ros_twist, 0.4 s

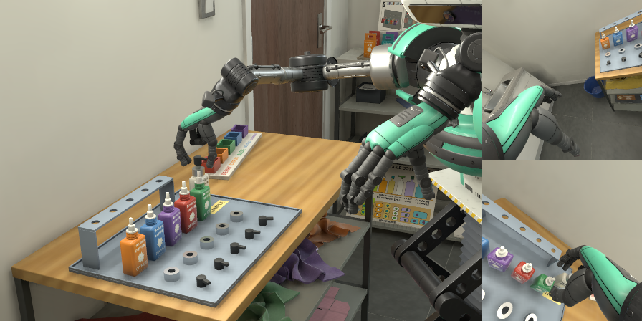R 590 -198 145, 0 0 -100, 81 -59 0, 45, tips 15 16 124, 24 77 126, 6 76 125, -10 40 66, -22 39 59. L 370 364 274, 0 0 -100, -100 0 0, 96, tips 15 12 123, 21 -106 124, 4 -106 125, -13 -107 122, -28 -104 102. Base. Camera 694 1148 636, -14 -93 -34, -99 16 -3

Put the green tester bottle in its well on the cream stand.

right_twist: {linear: {x: 0.001, y: 0.000, z: -0.018}, angular: {x: 0.00, y: 0.00, z: 0.00}}
right_gripper: {position: 0.044}
right_thumb: {thumb_x: 0.000, thumb_y: 0.000, thumb_z: 0.000}
right_index: {index_x: 0.000, index_y: 0.000, index_z: 0.000}
right_middle: {middle_x: 0.000, middle_y: 0.000, middle_z: 0.000}
right_ring: {ring_x: 0.000, ring_y: 0.000, ring_z: 0.000}
right_little: {little_x: 0.000, little_y: 0.000, little_z: 0.000}
left_twist: {linear: {x: 0.000, y: 0.000, z: 0.000}, angular: {x: 0.00, y: 0.00, z: 0.00}}
left_gripper: {position: 0.096}
left_thumb: {thumb_x: 0.000, thumb_y: 0.000, thumb_z: 0.000}
left_index: {index_x: 0.000, index_y: 0.000, index_z: 0.000}
left_middle: {middle_x: 0.000, middle_y: 0.000, middle_z: 0.000}
left_ring: {ring_x: 0.000, ring_y: 0.000, ring_z: 0.000}
left_little: {little_x: 0.000, little_y: 0.000, little_z: 0.000}
cmd_vel: {linear: {x: 0.000, y: 0.000}, angular: {z: 0.000}}
